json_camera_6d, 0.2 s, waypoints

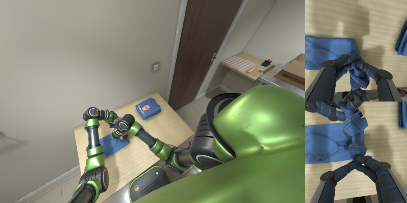R -213 256 746, -3 48 87, 85 -45 28, 0, tips 0 -5 141, 12 7 144, -12 6 144. L -279 183 805, 15 62 77, 84 -49 24, 0, tips 0 6 141, 12 -7 144, -12 -8 144. Base. Camera 1737, 0 -63 -78
{"right": {"position": [-0.213, 0.256, 0.746], "rotation": [-0.524, -0.754, 0.397, 0.851, -0.445, 0.278], "gripper": 0.000, "thumb": [0.000, -0.005, 0.141], "index": [0.012, 0.007, 0.144], "middle": [-0.012, 0.006, 0.144]}, "left": {"position": [-0.279, 0.183, 0.805], "rotation": [-0.527, -0.605, 0.597, 0.836, -0.494, 0.238], "gripper": 0.000, "thumb": [0.000, 0.006, 0.141], "index": [0.012, -0.007, 0.144], "middle": [-0.012, -0.008, 0.144]}, "base": [0.000, 0.000, 0.000]}

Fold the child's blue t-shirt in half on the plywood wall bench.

{"right": {"position": [-0.226, 0.254, 0.729], "rotation": [-0.520, -0.757, 0.396, 0.854, -0.443, 0.274], "gripper": 0.000, "thumb": [0.000, 0.015, 0.128], "index": [0.012, -0.011, 0.135], "middle": [-0.012, -0.011, 0.135]}, "left": {"position": [-0.292, 0.181, 0.788], "rotation": [-0.525, -0.605, 0.598, 0.833, -0.508, 0.217], "gripper": 0.000, "thumb": [0.000, -0.014, 0.129], "index": [0.012, 0.010, 0.135], "middle": [-0.012, 0.010, 0.135]}, "base": [0.000, 0.000, 0.000]}
